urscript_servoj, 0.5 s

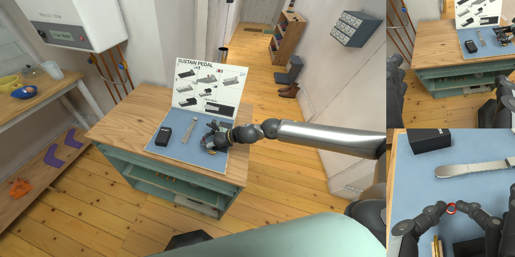R joints 60 68 -85 119 -23 -12 158, 541 -152 66, 49 59 -64, 79 -60 6, 11, tips 0 -14 144, 23 87 141, 0 14 146, -23 86 142. L joints 113 124 -68 130 -68 40 167, 357 429 396, 70 -51 -50, -62 -78 -9, 126, tips 0 76 145, 23 -74 147, 0 -74 147, -23 -74 147. Torso joints 790. Head -11 48. Camera 130 -14 630, 65 -13 -75, -20 -98 0
servoj([1.0505, 1.1791, -1.4849, 2.0726, -0.4090, -0.2014, 2.7663]) # right
rq_move(233) # right
set_thumb([0.000, -0.014, 0.144]) # right
set_index([0.023, 0.087, 0.141]) # right
set_middle([0.000, 0.014, 0.146]) # right
set_ring([-0.023, 0.086, 0.142]) # right
servoj([1.9642, 2.1719, -1.1905, 2.2654, -1.1810, 0.6917, 2.9165]) # left
rq_move(0) # left
set_thumb([0.000, 0.076, 0.145]) # left
set_index([0.023, -0.074, 0.147]) # left
set_middle([0.000, -0.074, 0.147]) # left
set_ring([-0.023, -0.074, 0.147]) # left
set_torso([0.790])
set_head([-0.1968, 0.8396])

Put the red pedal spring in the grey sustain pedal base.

servoj([0.8575, 1.2121, -1.5249, 2.2921, 0.2073, -0.8646, 2.7616]) # right
rq_move(255) # right
set_thumb([0.000, -0.006, 0.141]) # right
set_middle([0.000, 0.001, 0.141]) # right
set_ring([-0.023, 0.085, 0.142]) # right
servoj([1.9624, 2.1649, -1.1872, 2.2614, -1.1826, 0.6905, 2.9197]) # left
set_torso([0.788])
